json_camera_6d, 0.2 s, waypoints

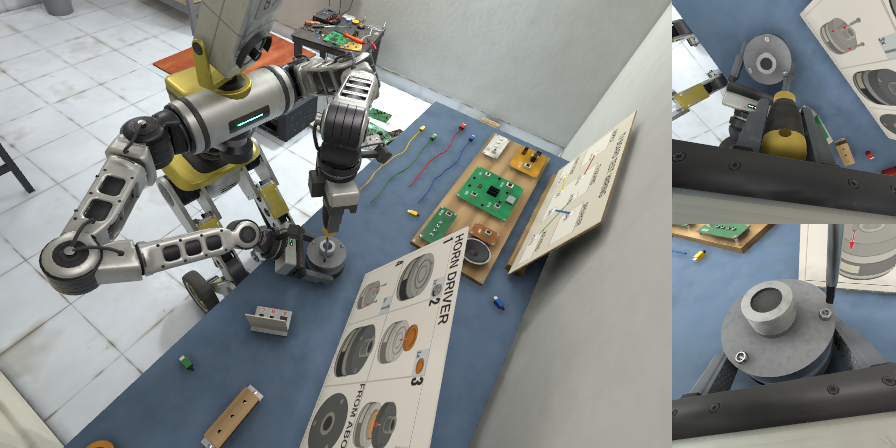R -26 85 880, 81 31 51, 9 78 -62, 92. L -10 -11 703, -11 63 77, 24 76 -60, 33. Base. Camera 1538, 10 -63 -77
{"right": {"position": [-0.026, 0.085, 0.880], "rotation": [0.583, -0.549, -0.599, 0.094, 0.778, -0.621], "gripper": 0.092}, "left": {"position": [-0.010, -0.011, 0.703], "rotation": [0.965, -0.117, 0.234, 0.238, 0.765, -0.599], "gripper": 0.033}, "base": [0.000, 0.000, 0.000]}

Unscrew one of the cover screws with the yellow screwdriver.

{"right": {"position": [-0.025, 0.086, 0.881], "rotation": [0.584, -0.549, -0.598, 0.093, 0.777, -0.622], "gripper": 0.080}, "left": {"position": [-0.010, -0.011, 0.704], "rotation": [0.966, -0.116, 0.232, 0.236, 0.765, -0.600], "gripper": 0.018}, "base": [0.000, 0.000, 0.000]}
